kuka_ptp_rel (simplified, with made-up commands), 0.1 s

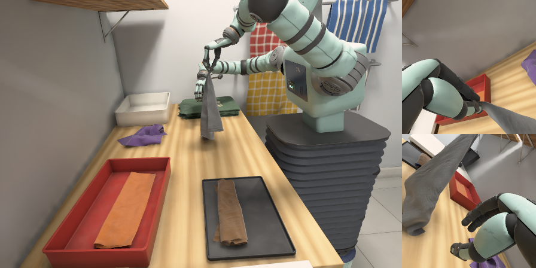R joints 38 72 -21 113 126 -58 -18, 485 -199 930, 9 37 -93, 41 83 37, 28, tips 12 19 104, 18 60 105, 4 60 105. L joints 135 42 -82 114 124 -125 164, 455 0 1112, 24 0 -97, -91 -36 -22, 0, tips 11 -30 105, 15 -43 105, 4 -41 105. Torso joints 182. Base. Camera 527 884 1258, -3 -90 -43, -100 5 -5

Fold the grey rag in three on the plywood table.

L: PTP_REL {A1 -1.44, A2 1.19, A3 -0.23, A4 2.09, A5 -1.66, A6 0.74, A7 -0.04}
